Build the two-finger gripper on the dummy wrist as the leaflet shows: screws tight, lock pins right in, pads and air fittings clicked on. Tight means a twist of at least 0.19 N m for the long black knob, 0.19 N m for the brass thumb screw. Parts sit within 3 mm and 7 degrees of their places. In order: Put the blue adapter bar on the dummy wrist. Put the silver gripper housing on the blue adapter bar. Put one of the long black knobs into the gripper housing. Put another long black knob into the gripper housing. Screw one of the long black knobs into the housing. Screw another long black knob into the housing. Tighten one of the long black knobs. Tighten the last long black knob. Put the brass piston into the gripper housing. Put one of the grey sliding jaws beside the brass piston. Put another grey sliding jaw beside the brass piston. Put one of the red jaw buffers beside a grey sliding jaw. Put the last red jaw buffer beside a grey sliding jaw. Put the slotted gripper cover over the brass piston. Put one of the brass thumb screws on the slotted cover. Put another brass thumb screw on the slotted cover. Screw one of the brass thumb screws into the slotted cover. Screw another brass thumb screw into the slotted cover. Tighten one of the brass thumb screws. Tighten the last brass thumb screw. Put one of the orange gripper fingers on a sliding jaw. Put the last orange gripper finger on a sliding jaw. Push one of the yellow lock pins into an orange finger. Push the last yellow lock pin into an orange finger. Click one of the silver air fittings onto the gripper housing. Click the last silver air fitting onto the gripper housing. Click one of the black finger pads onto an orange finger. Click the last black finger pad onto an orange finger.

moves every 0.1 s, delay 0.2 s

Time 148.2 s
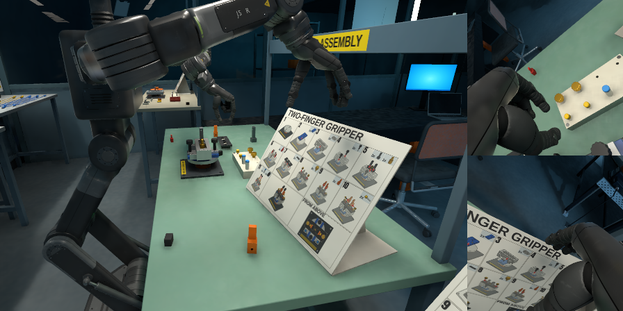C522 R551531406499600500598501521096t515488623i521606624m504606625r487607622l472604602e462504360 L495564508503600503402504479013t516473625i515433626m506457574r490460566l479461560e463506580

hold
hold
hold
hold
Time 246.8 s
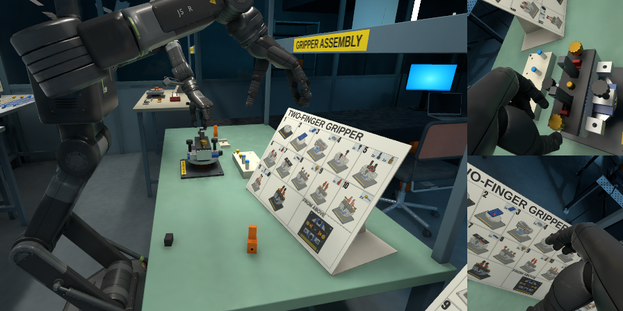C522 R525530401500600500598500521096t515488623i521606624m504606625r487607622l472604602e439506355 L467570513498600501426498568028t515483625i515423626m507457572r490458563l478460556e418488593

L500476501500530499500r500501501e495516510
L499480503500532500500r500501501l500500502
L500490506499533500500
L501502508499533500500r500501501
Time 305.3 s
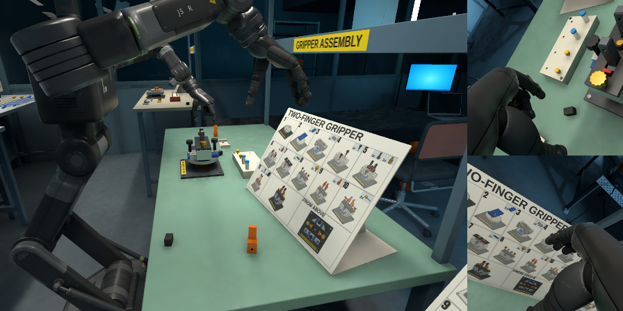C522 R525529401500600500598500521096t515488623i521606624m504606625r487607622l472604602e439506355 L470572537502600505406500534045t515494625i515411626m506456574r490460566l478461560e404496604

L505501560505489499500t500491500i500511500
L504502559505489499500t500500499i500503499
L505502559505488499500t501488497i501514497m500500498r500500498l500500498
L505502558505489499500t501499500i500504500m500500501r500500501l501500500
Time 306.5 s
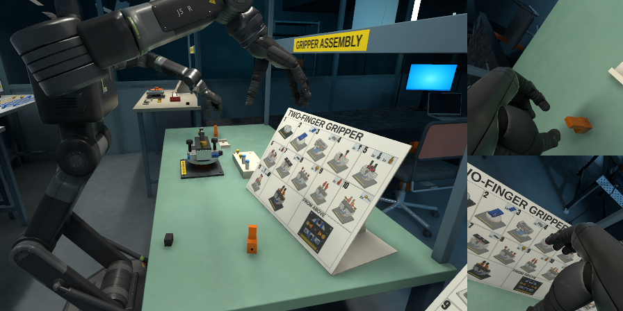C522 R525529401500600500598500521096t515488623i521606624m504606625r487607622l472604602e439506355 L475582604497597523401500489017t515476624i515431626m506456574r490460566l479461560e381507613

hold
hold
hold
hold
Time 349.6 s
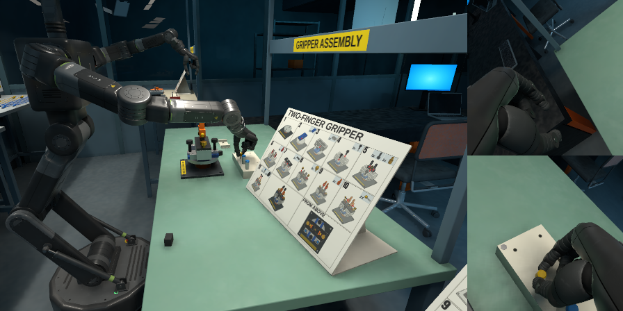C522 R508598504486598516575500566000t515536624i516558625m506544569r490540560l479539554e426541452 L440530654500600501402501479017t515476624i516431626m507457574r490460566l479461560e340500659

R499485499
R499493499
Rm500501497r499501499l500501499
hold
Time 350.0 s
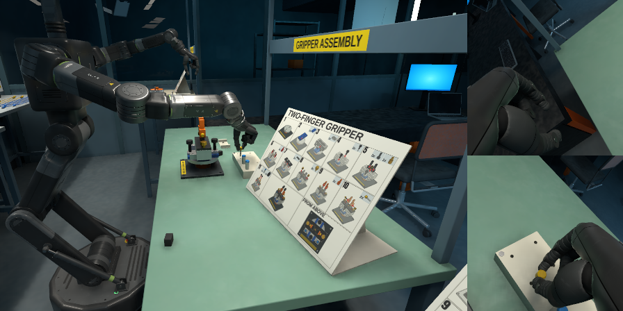C522 R508592504486598516575500566001t515536624i516558625m506545565r490541558l479540552e426539450 L440530654500600501402501479017t515476624i516431626m507457574r490460566l479461560e340500659

hold
Rr500501499l500501500
hold
R499499498
hold
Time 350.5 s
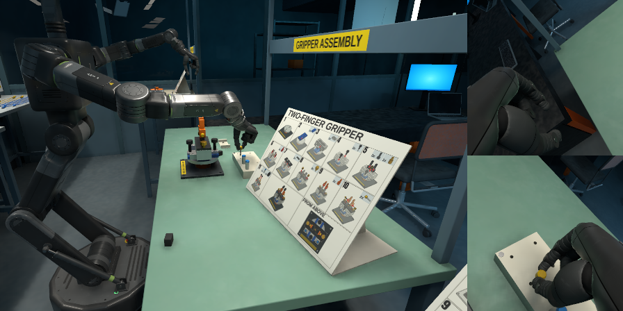C522 R508592504486598516575500566001t515536624i516558625m506546562r490542556l478542551e426539450 L440530654500600501402501479017t515476624i516431626m507457574r490460566l479461560e340500659

hold
hold
R498486500496500498500e500490492
R496472501491501495500
R492457504483503491500
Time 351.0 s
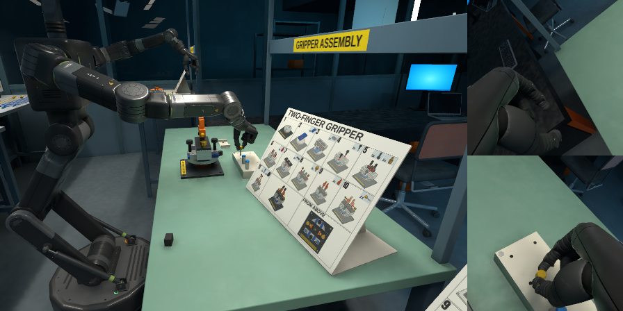C522 R508592504486598516575500566001t515536624i516558625m506546562r490542556l478542551e426539450 L440530654500600501402501479017t515476624i516431626m507457574r490460566l479461560e340500659

R486453507475504489500
R478451512470504487500
R470455515467505487500
R461463518467505487500
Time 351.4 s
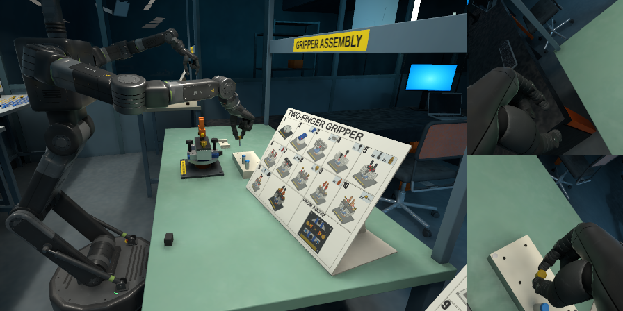C522 R506578504497600496577505564001t515536624i516558625m506546562r490542556l478542551e427530444 L440530654500600501402501479017t515476624i516431626m507457574r490460566l479461560e340500659

R454472520466505488500
R449483521466505488500e512479539
R447491522465505489500
R446499523465505489500
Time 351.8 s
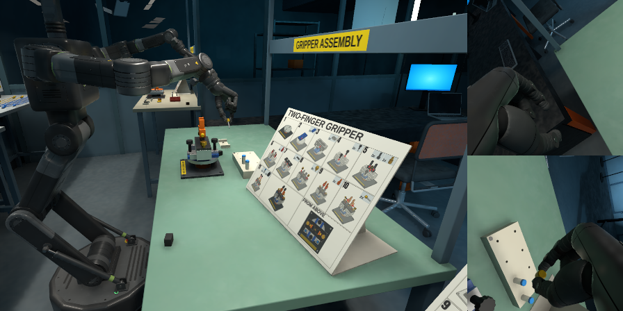C522 R493563509513588454583516554001t515536624i516558625m506546562r490542556l478542551e430519448 L440530654500600501402500479017t515476624i516431626m507457574r490460566l479461560e340500659

R447507522466505490500e505493565
R459521516467505491500e501500566
R474533509469505493500e496506564
R488537499475505495500e494514548
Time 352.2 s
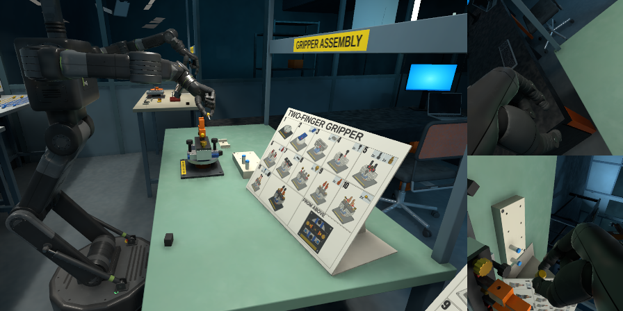C522 R472561517521556420589523539001t515536624i516558625m506546562r490542556l478542551e433514469 L440530654500600501402500479017t515476624i516431626m507457574r490460566l479461560e340500659

R497526492483503496500e494510529
R500517490492501498500
hold
R499500499500500500500
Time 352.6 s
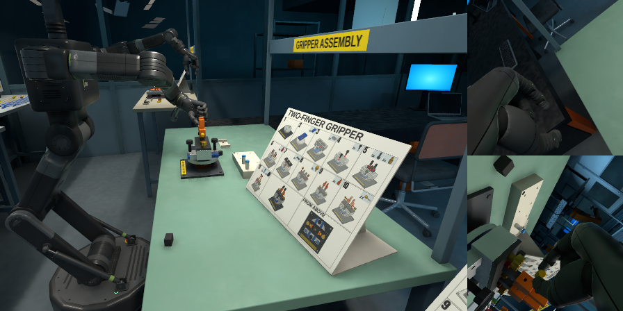C522 R466572517520523405593525525001t515536624i516558625m506546562r490542556l478542551e431517487 L440530655500600501402501479017t515476624i516431626m507457574r490460566l479461560e340500659

hold
R499499500
hold
hold
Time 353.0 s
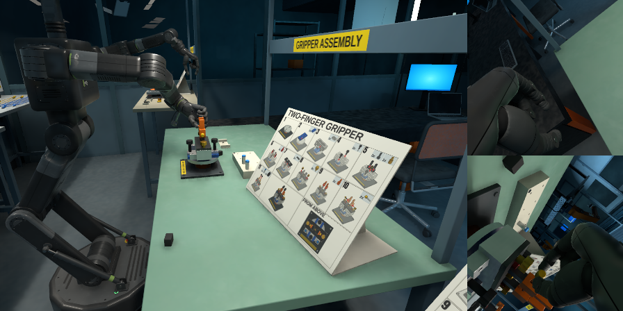C522 R466574516520520404594525525001t515536624i516558625m506546562r490542556l478542551e431519488 L440530654500600501402501479017t515476624i516431626m507457574r490460566l479461560e340500659

hold
R499500498
R499500498
hold
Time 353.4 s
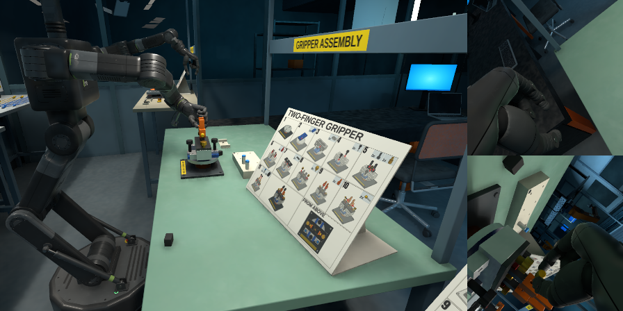C522 R466574516520520404593526525001t515536624i516558625m506546562r490542556l478542551e431519488 L440530654500600501402500479017t515476624i516431626m507457574r490460566l479461560e340500659

hold
R500499498
R501499497
R501498496
R501498495
R500499495
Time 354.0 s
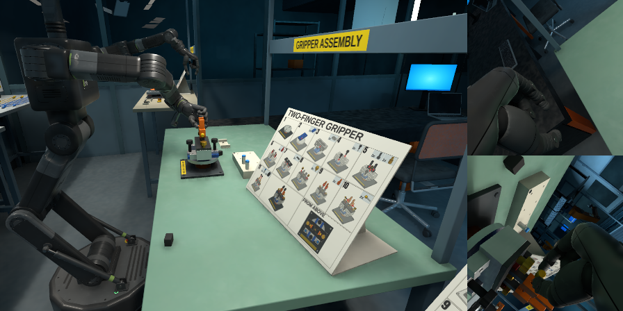C522 R467574516520521404593526525001t515536624i516558625m506546562r490542556l478542551e431519488 L440530654500600501402501479017t515476624i516431626m507457574r490460566l479461560e340500659

R500499495
R499499496
R500499496
hold
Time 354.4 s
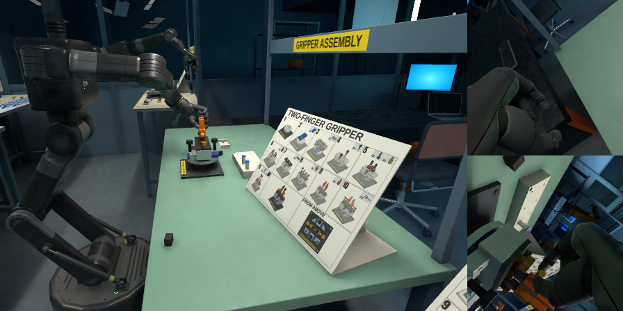C522 R467574514520521404593526525001t515536624i516558625m506546562r490542556l478542551e431518486 L440530654500600501402501479017t515476624i516431626m507457574r490460566l479461560e340500659

hold
hold
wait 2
R498498499
hold
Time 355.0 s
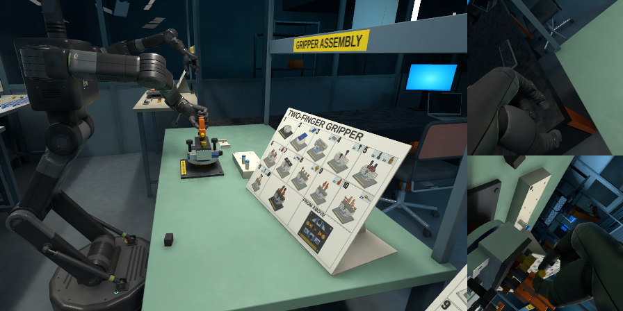C522 R467574514520520404593526525001t515536624i516558625m506546562r490542556l478542551e431518486 L440530654500600501402501479017t515476624i516431626m507457574r490460566l479461560e340500659

hold
hold
R500499496501501500500
R501499493
R501499491
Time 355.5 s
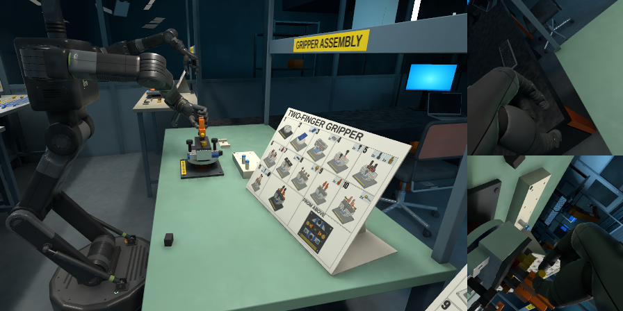C522 R467574514520521404593526525001t515536624i516558625m506546562r490542556l478542551e432518486 L440530654500600501402501479017t515476624i516431626m507457574r490460566l479461560e340500659

R501499490501500500500
R501499490
R501499492
R501499494
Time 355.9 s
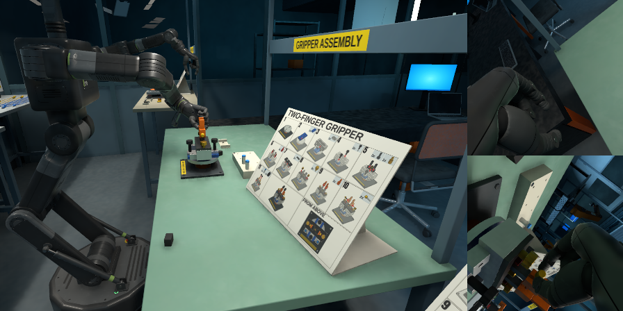C522 R468574511519522404594525524001t515536624i516558625m506546562r490542556l478542551e432518483 L440530654500600501402501479017t515476624i516431626m507457574r490460566l479461560e340500659

R500499495
hold
hold
hold
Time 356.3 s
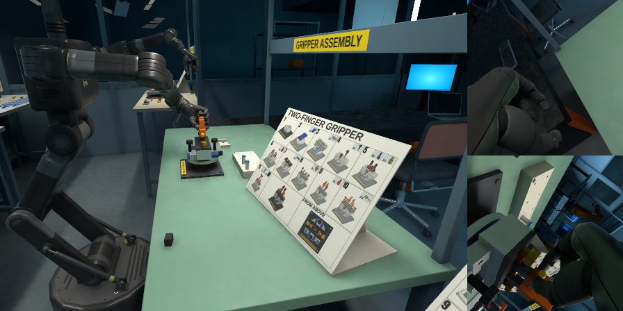C522 R468574509519522404594525524001t515536624i516558625m506546562r490542556l478542551e432518481 L440530654500600501402501479017t515476624i516431626m507457574r490460566l479461560e340500659

Rt502511497i502491497
R500499499500500499500t501504499i501497499
Rt500499500i500501500
Ri499501500
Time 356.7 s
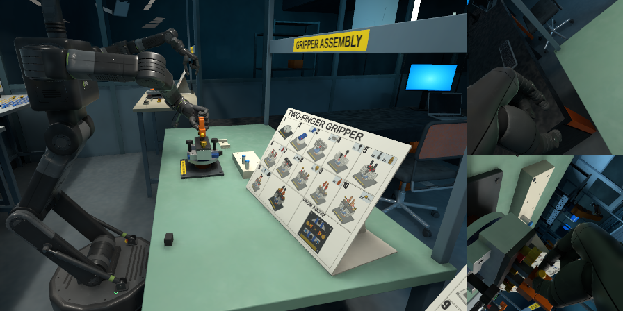C522 R468574509519522404594525524001t515536624i516559625m506546562r490542556l478542551e432518481 L440530654500600501402501479017t515476624i516431626m507457574r490460566l479461560e340500659

Rt499498500i499501500
R499497498t500498500i500502500
R499488498501499500500t500496500i500504500
R500476498503496500500t500498500i500502500m500500501r500500501
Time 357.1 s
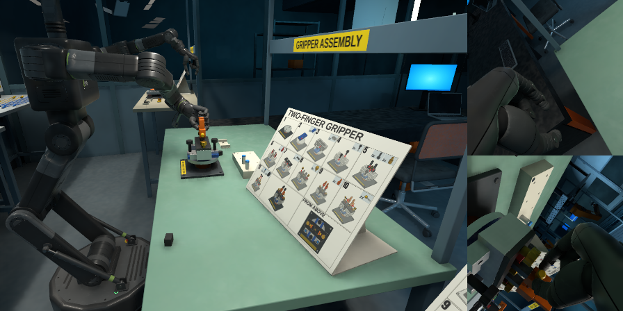C522 R468574509519522404594525524005t515534624i516561625m506545562r490542556l478542551e432518481 L440530654500600501402501479017t515476624i516431626m507457574r490460566l479461560e340500659

R502462496509490501500t500493500i500505500m500499504r500500503l501498502e502465474 Le499500500
R506455493514484503500m500500505r500499503l501498503e499449460
R516454487518480504500i499504500m500499504r500497504l500498505e494449445
R526461482519478506500m500497505r500499506l500499504
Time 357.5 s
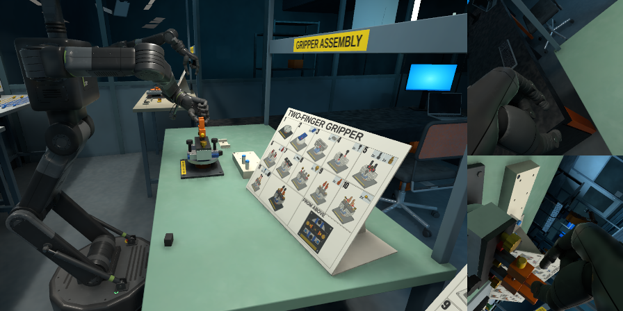C522 R470564508527529408591523534011t515529624i516565625m506545565r490542558l478541552e433511476 L440530654500600501402501479017t515476624i516431626m507457574r490460566l479461560e340500659

R537477478519478507500t500499500m500498505r500499505
R545494475519477509500i500501500r500501503l501500502
R547510474518476510500m500500502r500500502l501500502
R545520475517476511500m500500502r500500502
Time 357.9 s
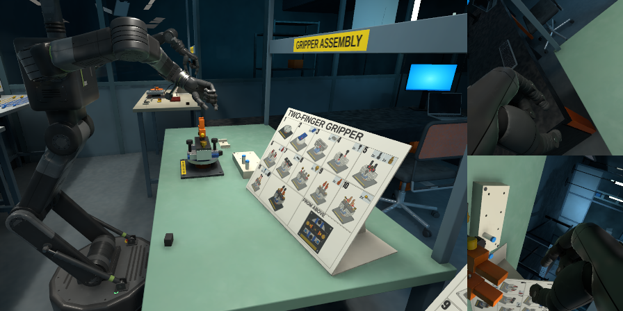C522 R482553503548553429574519564015t515525624i515568625m506542571r490540564l478539557e430496451 L440530654500600501402501479017t515476624i516431626m507457574r490460566l479461560e340500659

R541529477516476513500l500500502
R537533479515477514500m500501502
R529533482513480512500
R522531486511483510500
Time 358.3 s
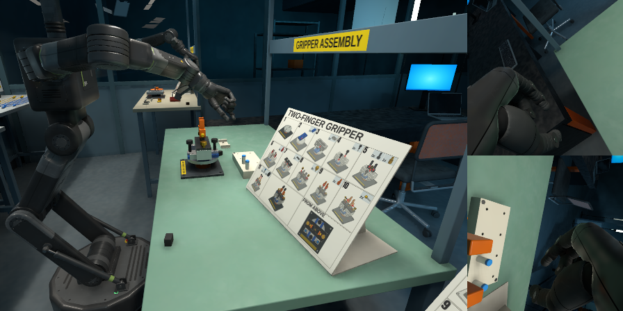C522 R499562496554574460547513587016t515525624i515569625m506542573r490540566l479539559e423501431 L440530654500600501402501479017t515476624i516431626m507457574r490460566l479461560e340500659

R517531489509485510500m500501501
R514532491508485510500
R511536493507484512500
R507537495506485511500
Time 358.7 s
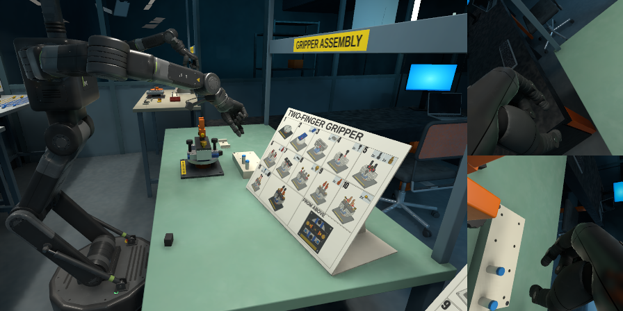C522 R508575492548586482525506597016t515525624i515569625m506543574r490540566l479539560e422508429 L440530654500600501402501479017t515476624i516431626m507457574r490460566l479461560e340500659

R504533497505488508500
R501523498503493504500
R499510499
hold
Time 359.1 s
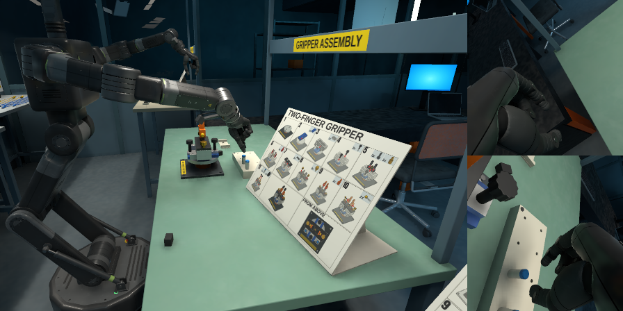C522 R511589490538592497507501600016t515525624i515569625m506544574r490540566l479539560e425523436 L440530654500600501402500479017t515476624i516431626m507457574r490460566l479461560e340500659

R498499499500500500500
R499499499
hold
R500500500
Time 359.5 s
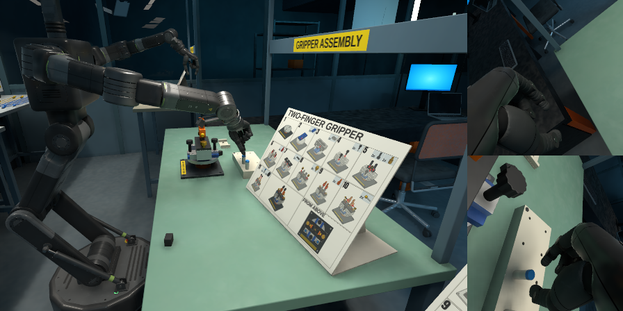C522 R510590490537593498506500600016t515525624i515569625m506544574r490540566l479539560e425526437 L440530654500600501402501479017t515476624i516431626m507457574r490460566l479461560e340500659

R499506500
R499512500
R499514499
R499510499t500503500i500498500
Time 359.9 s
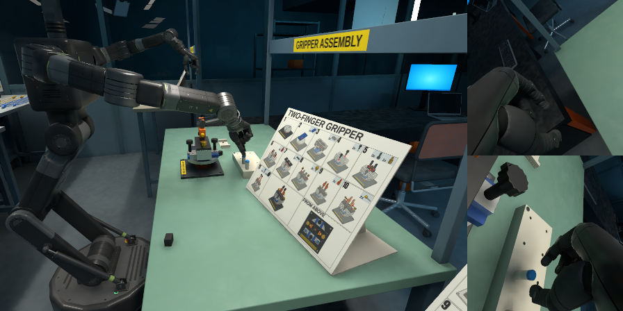C522 R510593491537593498506500600016t515525624i515569625m506544574r490540566l479539560e425527438 L440530654500600501402501479017t515476624i516431626m507457574r490460566l479461560e340500659

R499507499t500504500i500497500
R499506499t500504500i500497500
Ri500497500
Ri500499500
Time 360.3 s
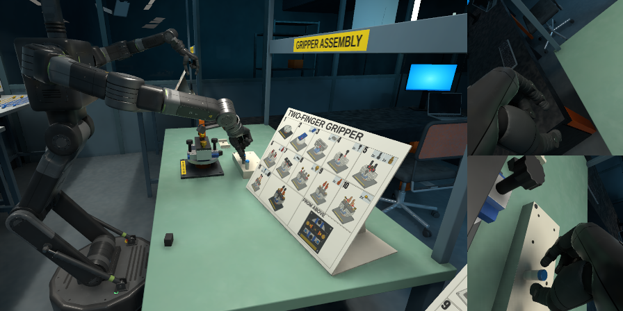C522 R510596491537593498506500600013t515528624i515567625m506544574r490540566l479539560e425529439 L440530654500600501402501479017t515476624i516431626m507457574r490460566l479461560e340500659

R499499500t500506499i500494499m500500498r500500498l500500499
Rt500504500i500496500m499500500r500500499l501500500
Rm500500501r500500501
R499499499t500502501i500498501m500500501r500500501
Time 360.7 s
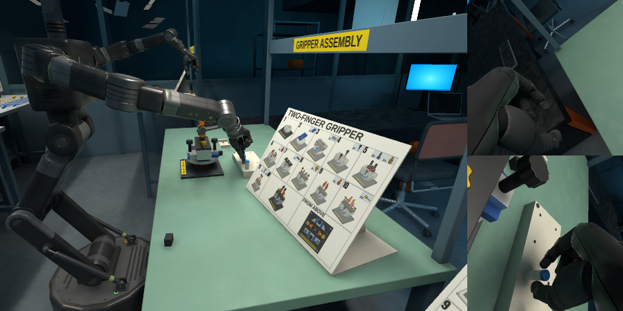C522 R510597491537593498506500600007t515532624i515563625m506544573r490540565l478539559e425530440 L440530654500600501402501479017t515476624i516431626m507457574r490460566l479461560e340500659

Rt500503500i500497500
Rt500504500i500496500
Rt500501500i500498500
R499498499t500506498i501494498m500500499r500500499l500500499
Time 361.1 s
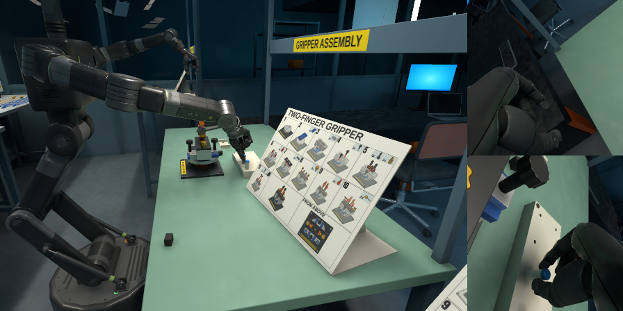C522 R510597491537593498506500600003t515534625i515561626m506544574r490540566l479539560e425530440 L440530654500600501402501479017t515476624i516431626m507457574r490460566l479461560e340500659

R499496499t501511496i502489496m500500497r500500497l500500498
R499493499t501515495i502486495l500500497
R499490499m500500497r500500497
R499487499m500500497r500500497l501500497
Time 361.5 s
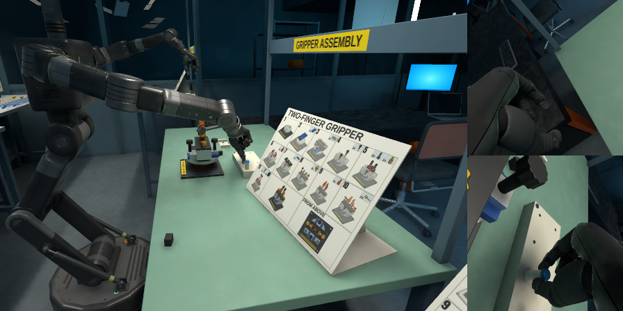C522 R510597491537593498506500600001t515535624i516559625m506544572r490540564l479539558e425530440 L440530654500600501402501479017t515476624i516431626m507457574r490460566l479461560e340500659

R499484499m500500497r500500497
R499486500m500500497r500500497l501501498
R499491500m500500497r500500497l500500498
R499497499
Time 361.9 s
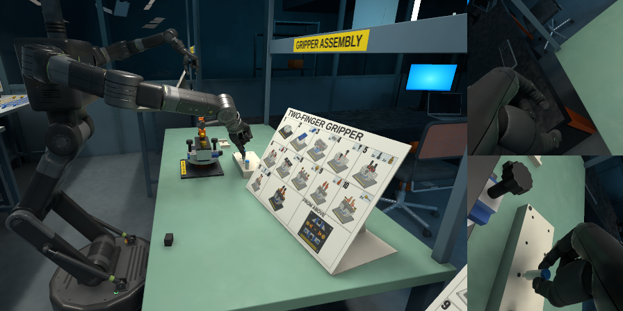C522 R510592491537593498506500600001t515536624i516559625m506544569r490540561l479539555e425527438 L440530654500600501402501479017t515476624i516431626m507457574r490460566l479461560e340500659

Rm500500497r500501497l500500498
hold
R499496499500499500500m500500497l500501499
R498486499e501491498
R497474499501497500500m500501498r499501499l500501499e499485494
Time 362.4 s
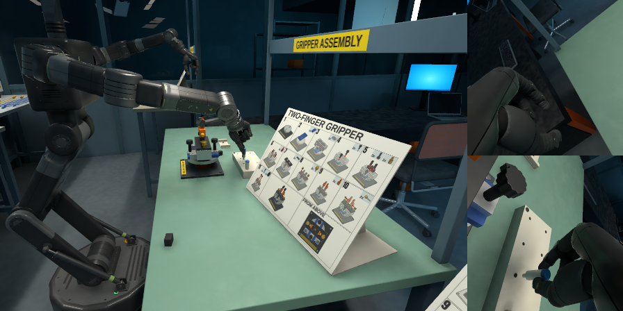C522 R510591491537593498506500600001t515536624i516559625m507544565r491541557l479540552e425527438 L440530654500600501402501479017t515476624i516431626m507457574r490460566l479461560e340500659

R493461498501495500500e499480490
R487454496501492500500e494479484
R478449495501490500500r500502499l500501499
R470452493501490501500
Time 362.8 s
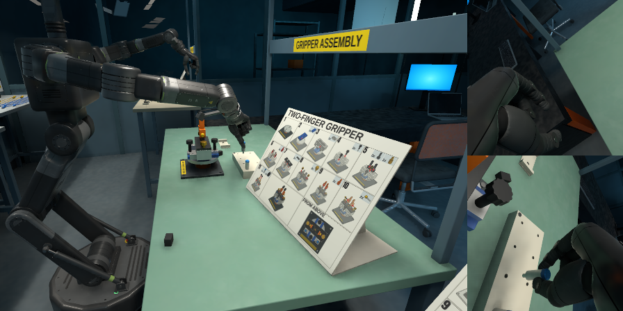C522 R509582491537593500502500600001t515536624i516559625m507545563r490541556l478541551e425522435 L440530654500600501402500479017t515476624i516431626m507457574r490460566l479461560e340500659

R462458492501490501500
R455464491501489501500
R450473490501489501500e473488466
R447480489501489501500e471492467
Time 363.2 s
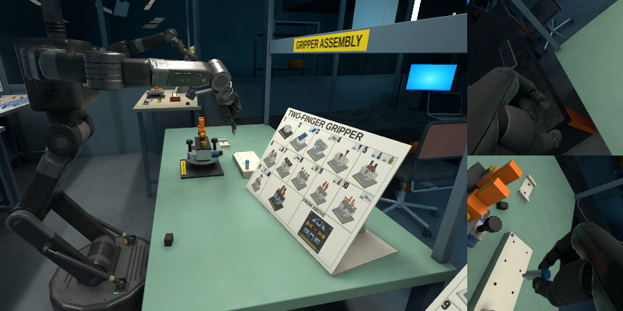C522 R499564488537593506489499599001t515536624i516559625m507545563r490543556l478542551e420514425 L440530654500600501402501479017t515476624i516431626m507457574r490460566l479461560e340500659

R445490489502490501500e468496467
R446503489501489501500
R454521491501489501500
R463536493501489502500
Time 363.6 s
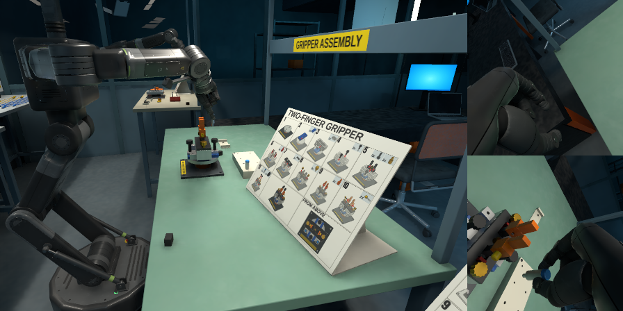C522 R476556484536593513473497596001t515536624i516559625m507545563r490543555l478542550e406511408 L440530654500600501402500479017t515476624i516431626m507457574r490460566l479461560e340500659

R476546495501490502500
R487546497501491501500
R495539499501494501500e504512504
R498529500501496501500e504508504
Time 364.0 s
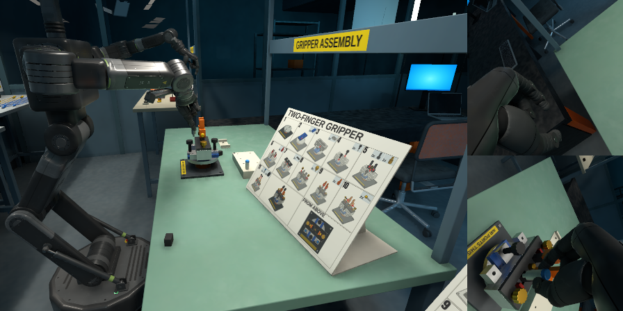C522 R464567482532593518461496592001t515536624i516559625m507545563r490543555l478542550e401515405 L440530654500600501402501479017t515476624i516431626m507457574r490460566l479461560e340500659

R499516500e502503502
hold
hold
hold
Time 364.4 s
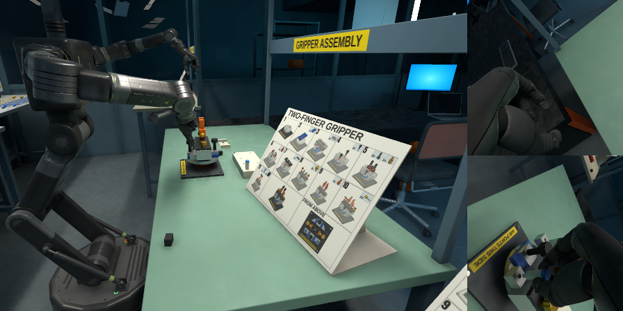C522 R463580481530593521455494589001t515536624i516559625m507545563r490543555l478542550e403519406 L440530654500600501402500479017t515476624i516431626m507457574r490460566l479461560e340500659

R499499499
R499500499499500500500
R500501499
R499502500499500499500
R499503500
